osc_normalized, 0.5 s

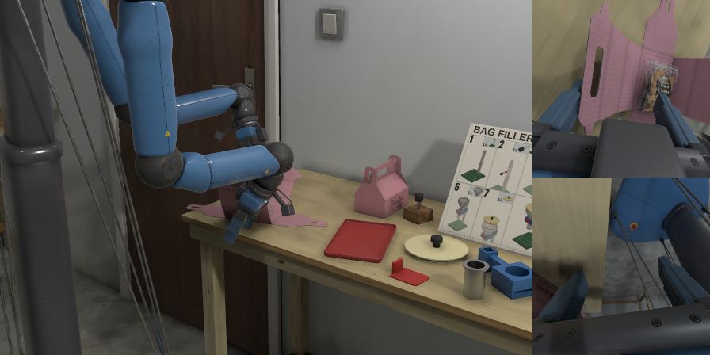R 336 -91 21, -28 38 -88, -82 -58 0, 94. L 523 107 86, -2 -52 -85, -76 -55 35, 94. Base. Camera -476 -1521 702, 50 80 -32, 85 -53 -1

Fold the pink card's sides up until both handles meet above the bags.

[0.171, 0.122, 0.001, 0.000, 0.000, 0.006, -0.99, -0.161, -0.126, 0.187, -0.186, 0.128, 0.035, -1.00, 0.000, 0.000, 0.000]
